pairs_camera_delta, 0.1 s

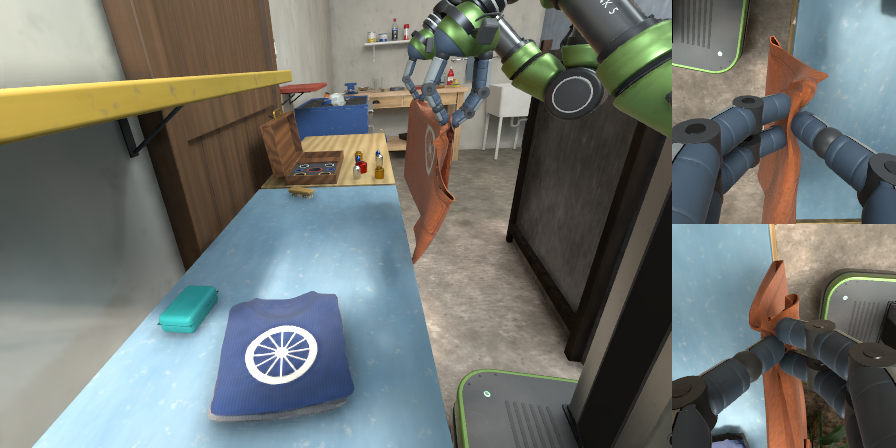R 224 -342 874, -2 90 44, 100 5 -7, 0, tips 0 -8 144, 12 4 146, -12 3 146. L 189 -175 532, -2 90 44, -100 -6 6, 0, tips 0 13 145, 12 -4 147, -12 -4 146. Base. Camera 389, -6 -90 -43

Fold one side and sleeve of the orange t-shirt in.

R: position x=+2 y=+24 z=+11 rotation rx=+0.1 ry=+0.0 rz=+0.0 thumb thumb_x=+0 thumb_y=+22 thumb_z=-12 index index_x=+0 index_y=-17 index_z=-9 middle middle_x=+0 middle_y=-18 middle_z=-9 | L: position x=+2 y=+24 z=+11 rotation rx=+0.1 ry=+0.0 rz=+0.1 thumb thumb_x=+0 thumb_y=-23 thumb_z=-12 index index_x=+0 index_y=+19 index_z=-10 middle middle_x=+0 middle_y=+18 middle_z=-9
